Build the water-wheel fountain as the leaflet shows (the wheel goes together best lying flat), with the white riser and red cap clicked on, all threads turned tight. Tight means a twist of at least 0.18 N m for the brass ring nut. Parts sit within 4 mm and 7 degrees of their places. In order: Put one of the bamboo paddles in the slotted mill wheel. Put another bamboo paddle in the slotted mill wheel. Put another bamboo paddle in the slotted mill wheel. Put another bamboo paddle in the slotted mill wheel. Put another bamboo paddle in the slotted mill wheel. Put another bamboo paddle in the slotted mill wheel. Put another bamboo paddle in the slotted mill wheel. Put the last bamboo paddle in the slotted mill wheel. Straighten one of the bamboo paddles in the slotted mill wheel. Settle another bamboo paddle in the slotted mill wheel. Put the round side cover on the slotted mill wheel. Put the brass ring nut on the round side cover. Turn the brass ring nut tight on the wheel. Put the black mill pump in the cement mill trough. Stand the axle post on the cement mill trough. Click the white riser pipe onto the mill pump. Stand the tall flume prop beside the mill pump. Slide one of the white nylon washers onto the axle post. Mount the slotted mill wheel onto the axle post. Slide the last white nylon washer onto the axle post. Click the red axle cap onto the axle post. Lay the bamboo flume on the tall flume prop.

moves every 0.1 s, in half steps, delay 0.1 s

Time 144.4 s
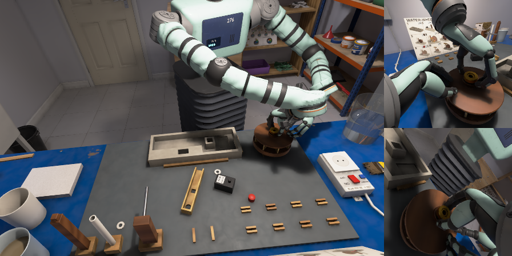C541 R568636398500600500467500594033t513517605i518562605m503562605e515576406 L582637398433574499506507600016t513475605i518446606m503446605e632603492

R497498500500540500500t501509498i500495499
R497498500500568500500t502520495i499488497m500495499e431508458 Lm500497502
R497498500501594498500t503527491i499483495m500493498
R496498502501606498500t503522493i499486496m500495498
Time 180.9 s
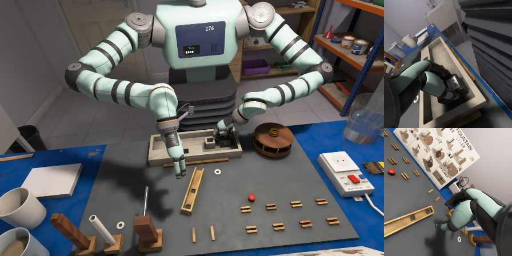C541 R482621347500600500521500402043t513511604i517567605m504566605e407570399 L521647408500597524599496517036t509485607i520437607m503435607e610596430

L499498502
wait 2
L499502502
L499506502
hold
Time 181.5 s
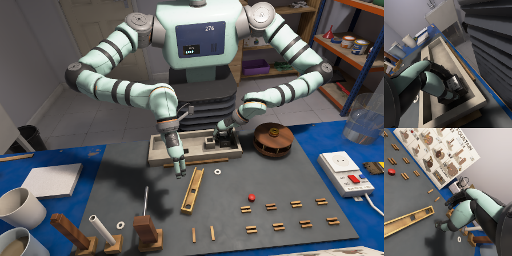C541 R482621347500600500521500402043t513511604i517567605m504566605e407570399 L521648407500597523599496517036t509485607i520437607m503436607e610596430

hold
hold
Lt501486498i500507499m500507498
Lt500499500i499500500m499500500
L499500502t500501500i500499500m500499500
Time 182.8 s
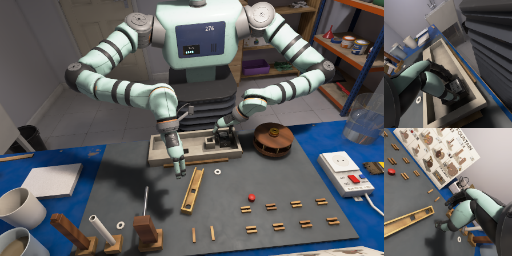C541 R481621347500600500521500402043t513511604i517567605m504566605e407570399 L521643408500597523599496517041t509488607i520435607m503432607e610594429

L500470503t503512498i498492498m501493498
L500484503t503510498i498492499m501495499
hold
Lt501502499
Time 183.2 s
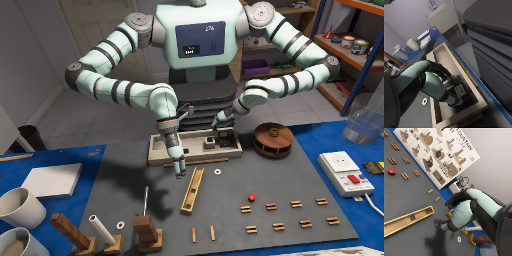C541 R482621347500600500521500402043t513511604i517567605m504566605e407570399 L521636408500597523599496516058t512498605i519428605m503426605e611590427

Lt500499500
Lt500497500
Lt500496500m500501500
Lt500496500
R500492503 L509494502
R500482503 L523490503
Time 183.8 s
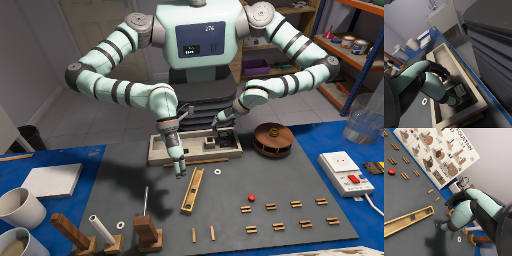C541 R482620347500600500521500402043t513511604i517567605m504566605e407570399 L521636408500597524599496516057t513496605i518426605m504426605e611590427

R500476503 L545484506
R500474503 L569478508
R500478503 L572478507
L552482506
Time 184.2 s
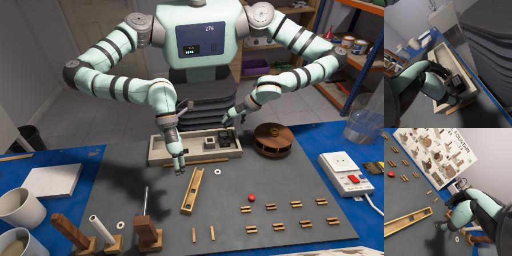C541 R481616347500600500521500402043t513511604i517567605m504566605e407568398 L533633408500597523599496517056t513495605i518426605m504427605e619585433

L529490503
L512494502
hold
hold
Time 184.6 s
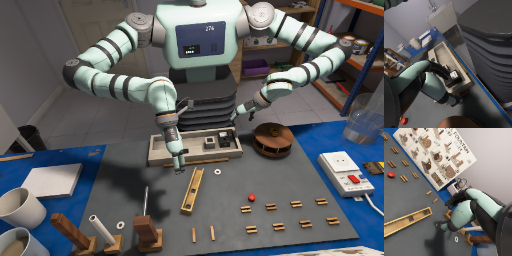C541 R482616347500600500521500402043t513511604i517567605m504566605e407567398 L539631409500597524599496516056t513495605i518426605m504427605e624580437

R500496503
hold
L499498502
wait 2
B500499500
L497498503 B500490500
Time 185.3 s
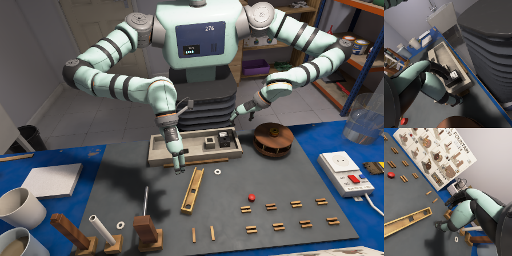C541 R482616347500600500521500402043t513511604i517567605m504566605e407567398 L538631409500597524599496516056t513495605i518426605m504427605e624580437

B500476500
B499462500
B499454500
B500455500
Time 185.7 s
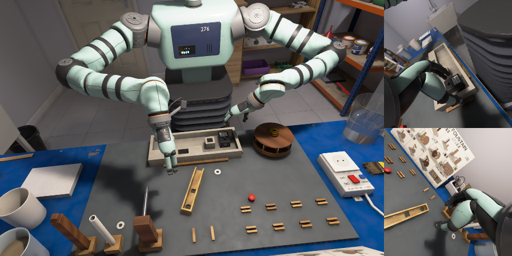C541 R474615347499600500521500402043t513511604i517567605m504566605e397567398 L530631408499597524599497516056t513495605i518426605m504427605e614580436

B500463500
B499477500
hold
hold
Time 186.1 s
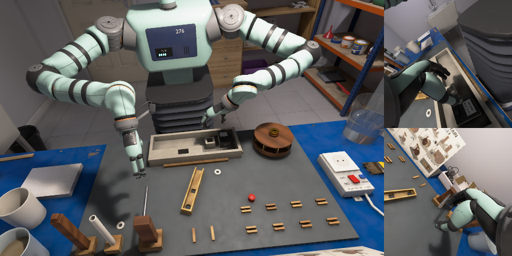C541 R454616345501600500521500402043t513511604i517567605m504566605e382567397 L511631407501597524599495516056t513495605i518426605m504427605e598580436

hold
hold
hold
L492496501
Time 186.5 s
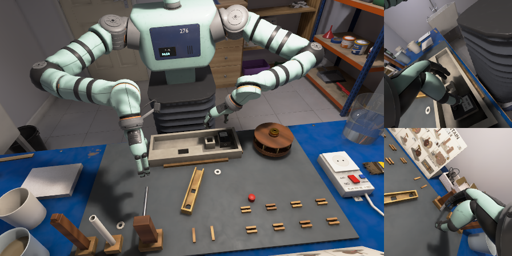C541 R457615346499600500521500402043t513511604i517567605m504566605e382567397 L514631408500597524599496517056t513495605i518426605m504427605e598580436

hold
hold
hold
hold
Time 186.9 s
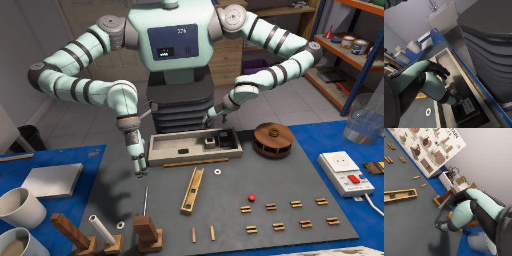C541 R456616346500600500521500402043t513511604i517567605m504566605e381567397 L512631407500597524599496516056t513495605i518426605m504427605e598580436

R500496487500502500500t500502500i500499500
R500496469500504500500t501507500i500495500m500498500
R503494440500506500500t500503500i500498500m500499500
R506492414498508499500t500499500i501500500
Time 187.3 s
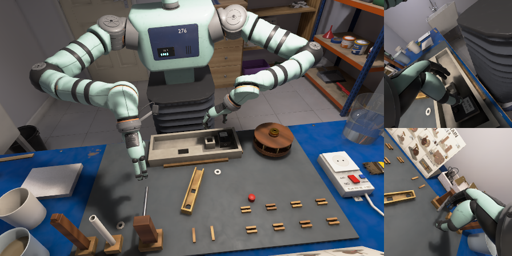C541 R456615342500600501520501402040t513514604i517565605m504566605e383567396 L513631407500597524599496516056t513495605i518426605m504427605e598580436

R509492398498512499500i500502500
R508494393497512500500t500498500
R508502403497510500500
R505510421497510500500
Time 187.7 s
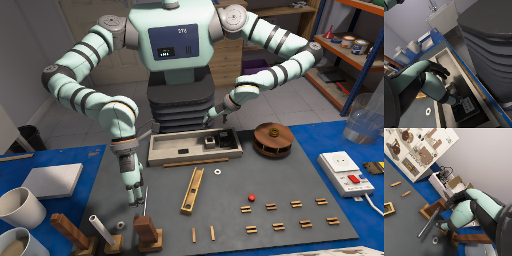C541 R458615321500600501512501401040t513513604i518565605m504565605e397567391 L513631407500597524599496516056t513495605i518426605m504427605e598580436

R502520457
R500522487
R497514500
R497504503
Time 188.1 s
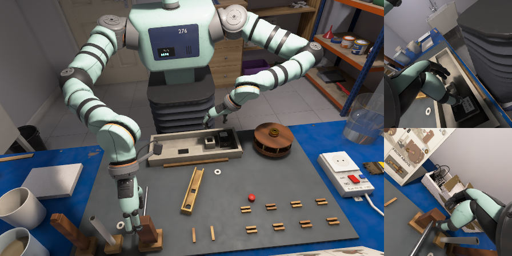C541 R459619309500600501508501400040t513513604i517566605m504565605e408570389 L513631407500597524599496516056t513495605i518426605m504427605e598580436

hold
hold
hold
R497508503
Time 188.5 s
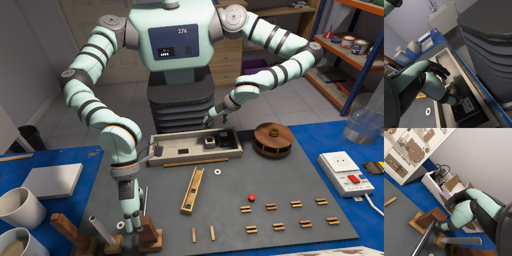C541 R459620309500600500508500400040t513513604i517566605m504565605e408570389 L513631407500597524599496516056t513495605i518426605m504427605e598580436

R496518505
R496520505498500499500
R497518503
R497508503
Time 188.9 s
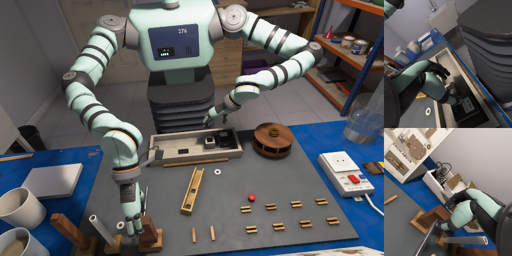C541 R459624310500600500508500400040t513513604i517566605m504565605e408572389 L513631407500597524599496516056t513495605i518426605m504427605e598580436

R499500504
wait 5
R497496503
hold
hold
R499496502
hold
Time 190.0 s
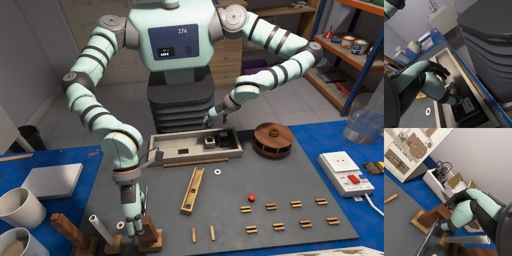C541 R459625310500600500508500400040t513513604i517566605m504565605e407573390 L513631407500597524599496516056t513495605i518426605m504427605e598580436

Rt501512500i500489500m500490501
Rt501517500i501492501m499492502
Rt502517499i501492501m499491501
Rt502517498i500491500m500489499
Rt502519496m501489498
